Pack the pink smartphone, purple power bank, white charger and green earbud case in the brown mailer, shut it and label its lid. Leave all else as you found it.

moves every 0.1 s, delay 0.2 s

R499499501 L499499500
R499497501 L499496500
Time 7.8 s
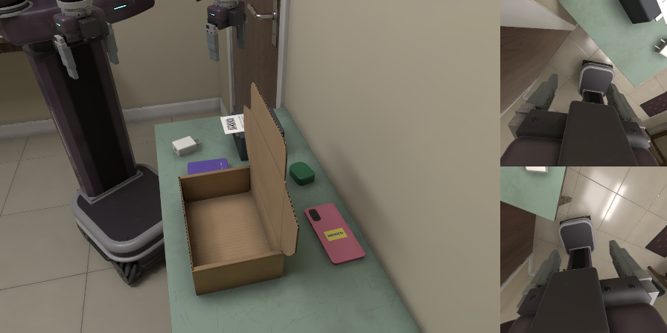C540 R403601463499600500431500427094e375481480 L481611507500600500431500427094e451495531

R499490500e500491500 L499490501e500491500
R499481500e500482500 L499481501e500482500
R499475501e499476500 L499474500e500476500
R499473501e497475502 L499472500e498475501
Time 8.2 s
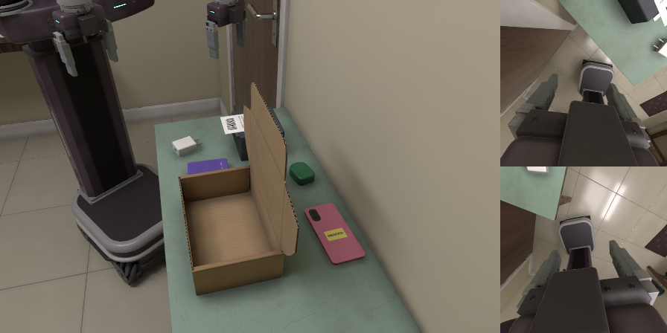C540 R403599463499600500431500427094e374480480 L481609507499600500431500427094e451493531

R499475500e499477501 L499475501e499477501
R499478500e500479500 L499478501e500479500
R499482501e503481498 L500482500e502482498
R499489501e505487497 L500489500e503488497
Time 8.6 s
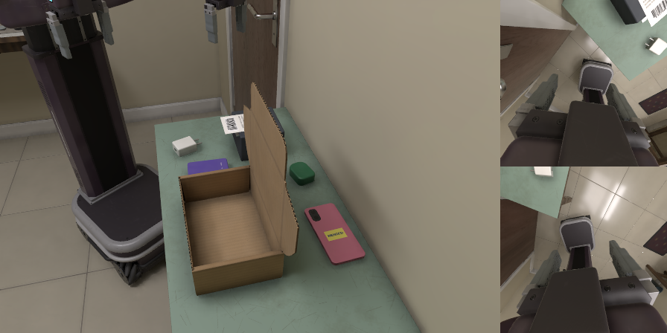C540 R403589463499600500431500427094e374470480 L481598507500600500431500427094e450483532

hold
hold
hold
hold
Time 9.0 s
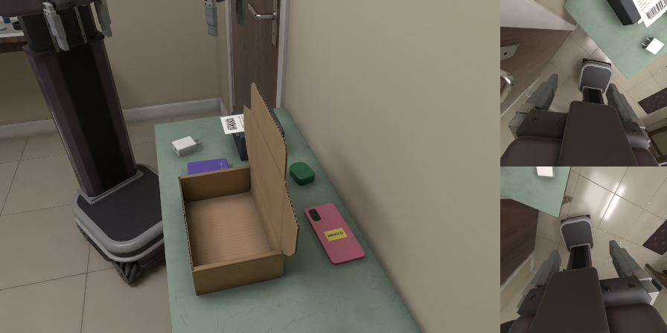C540 R403584463499600500431500427094e375465480 L481594507499600500431500427094e451478531

hold
B501498502
B502493507
B505486513
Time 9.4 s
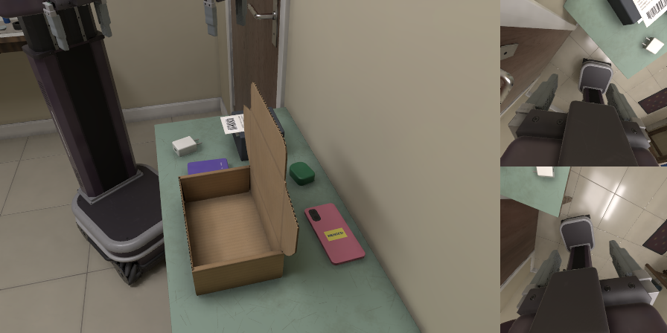C540 R403584463499600500431500427094e375465480 L481594507500600500431500427094e451478531

B508479519
B510472525
B512466531
B515460538
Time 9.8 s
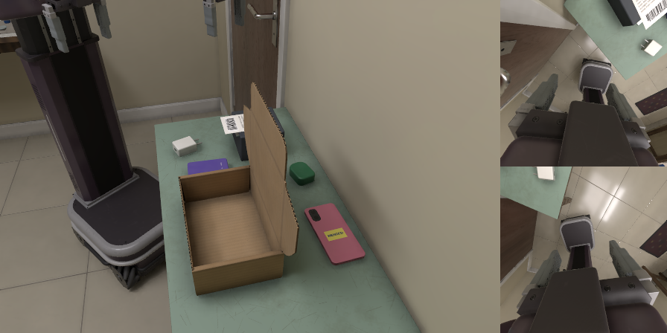C540 R404584459499600500435500424094e375465475 L480594506499600500434500425094e449478529

B518455542
B520450547
B522444552
B523441555
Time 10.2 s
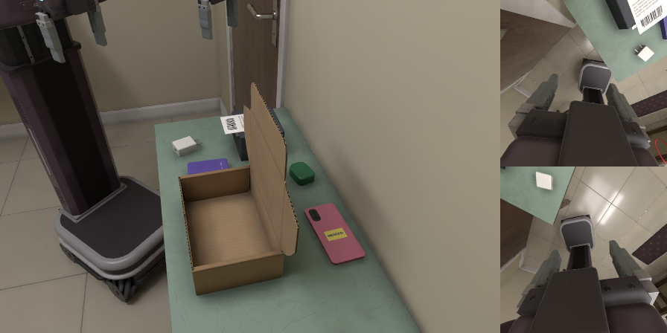C540 R406584447499600500443500418094e375465461 L476594502499600500443500418094e444478522

B525437559
B526435561
B527432563
B528431565
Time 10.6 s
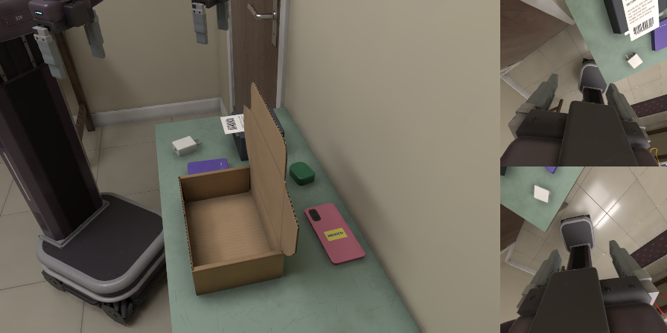C540 R411584429499600500457500410094e379465439 L471593495500600500457500410094e437478510

B529430566
R500500499 B529430566
B529429567
B528432564
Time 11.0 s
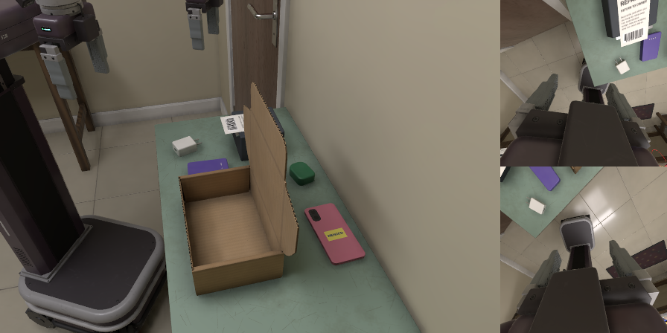C540 R420584413499600500473500404094e387465414 L468593488500600500473500404094e431478495

B527433563
B526434562
B524438558
B523441555
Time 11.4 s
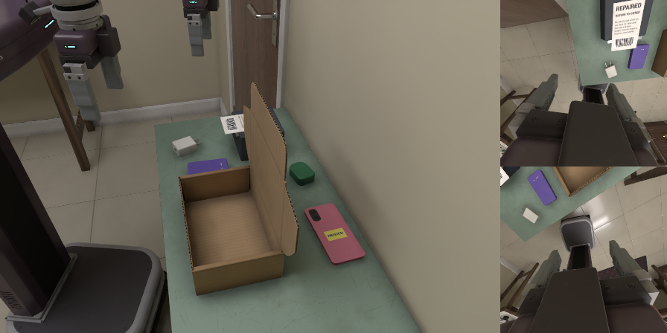C540 R435584394499600500494500400094e401465391 L466594478499600500493500400094e428478479

R499499501 B522446551
B520450546
L499500501 B517456541
B515461537
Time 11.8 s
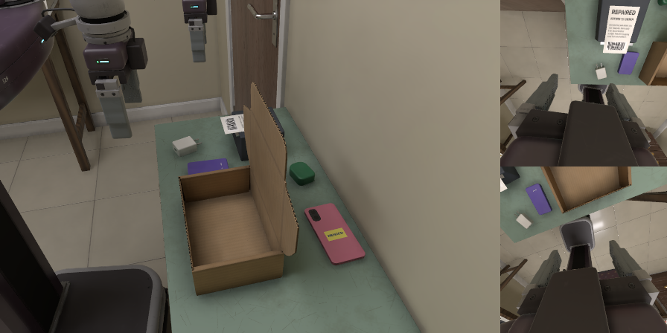C540 R446584383499600500508500400094e415465374 L466593471499600500507500400094e428478465

B512468530
B510473524
B507480518
B504487512
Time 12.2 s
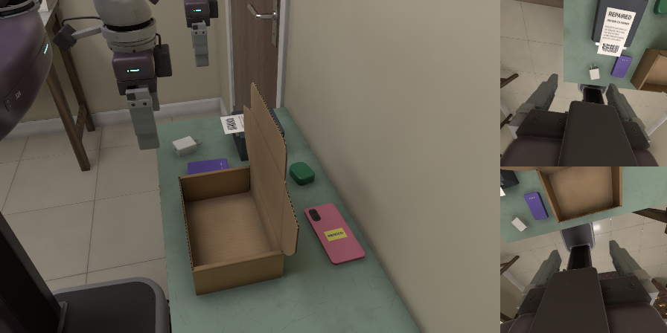C540 R457584376499600500519500402094e426465364 L467594465499600500519500402094e430478456

B502494506
B506494502
B517487500
B529478500
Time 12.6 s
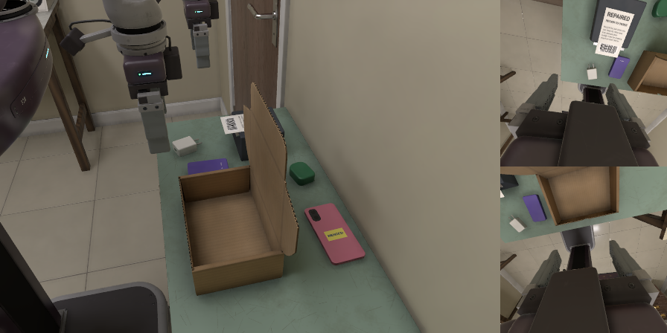C540 R460584374499600500522500402094e431465360 L467594463499600500522500402094e430478452

B538471500
B540468501
B537470501
B528478501
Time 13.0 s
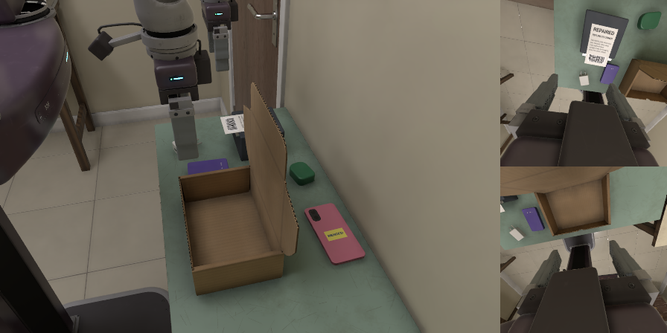C540 R474584368499600500522500402094e443465355 L481594457500600500522500402094e442478447

B514489500
hold
hold
hold
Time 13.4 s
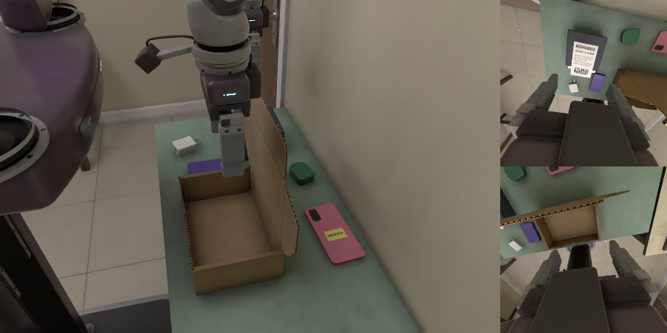C540 R486584362499600500522500402094e456464348 L493594451499600500522500402094e455477440

hold
hold
hold
hold
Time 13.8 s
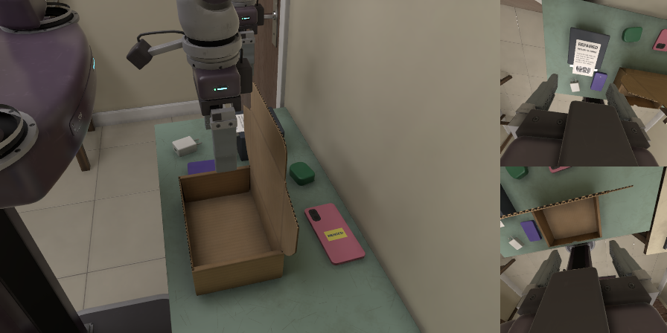C540 R485584363499600500522500403094e456465349 L491594452500600500522500402094e455478440

hold
hold
hold
R500494499500496500490 L497503496500500500484
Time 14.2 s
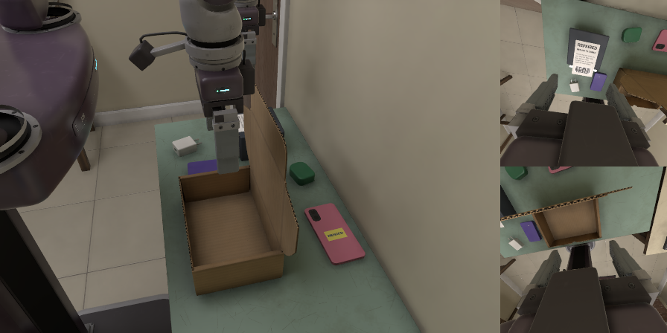C540 R485584363499600500522500403094e456465348 L491594452500600500522500402094e455478440

R501487498500492500500 L493508492
R504483493500487500500 L486516485
R510483486500484500500 L479524478
R522494475500482500500 L473530474500501500500
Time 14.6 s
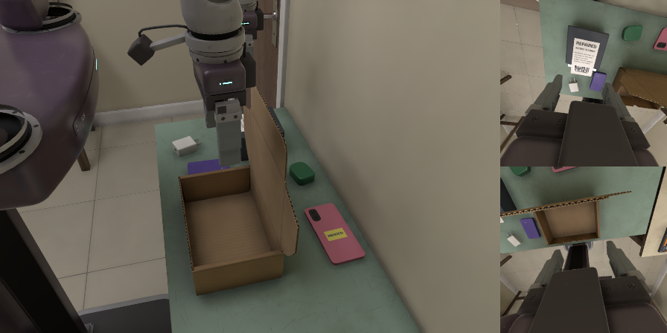C540 R485582363499600500528500404084e454463347 L491595451499600500522500402078e456478440

R531506465500482500500 L472533472
R536514461499482500500 L474536471
R538517460499482499500 L477538470
R537517461499483499500 L479539470500501499500
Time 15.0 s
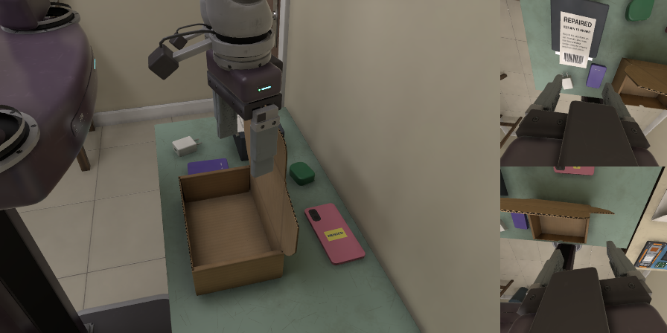C540 R495580351499600501553501415084e457463342 L479609439499600500521500402078e460484436

R537516461499483499500 L481539470
R539515463499482498500 L484537473
R540514467499482498500 L488534478
R540516479499482499500e517514491 L492527487499501500500e504527489
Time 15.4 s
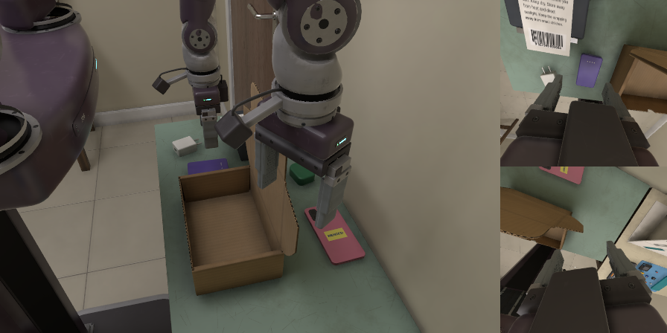C540 R511587336498600501573502431084e470471335 L471626427499600501521501402078e467497428

R537519494499482499500e529527498 L496518496
R530526514499482499500e529529508 L499508500
R522531530499482499500e526530518
R515536539499482499500e521532524 L499500501
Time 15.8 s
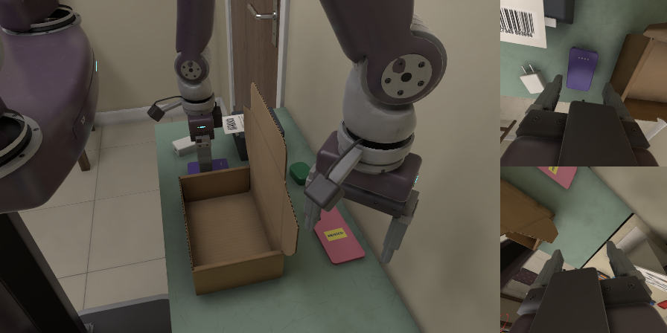C540 R527594329499600500588501452084e482481330 L469636422499600500520500402078e470508422

R510537542500482499500e518532526
R506536542501483498500e514533526 Le501500501
R504536542501482498500
R503537543500482499500
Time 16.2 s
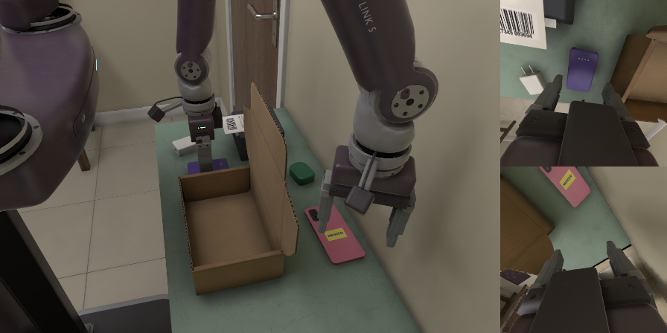C540 R533609344499600499597501477084e491494339 L469636422499600500520500402078e470509422

R503537543500482499500
R503538543501482499500
R502537541501483499500
R501536537501484499500
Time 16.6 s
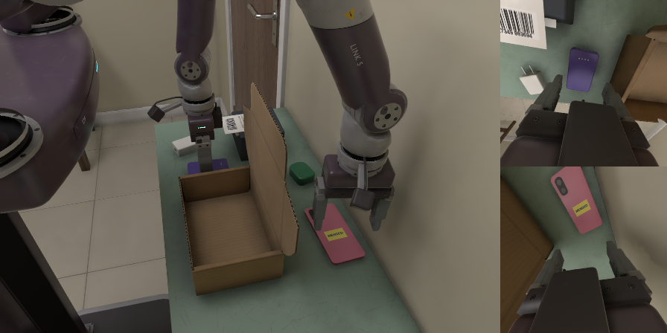C540 R535623359499600499600501499084e496508350 L469636422500600500520500402078e470509422

R501533531501485499500
R500525520501489499500
R499518510501494499500
R499509503
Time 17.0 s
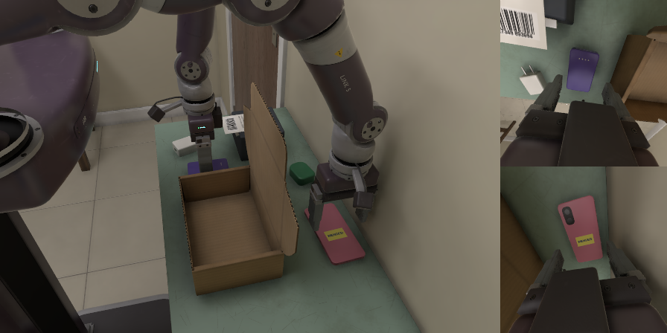C540 R536639375499600500597501525084e497524360 L469636422499600500520500402078e470509422

hold
hold
hold
R499500500
hold
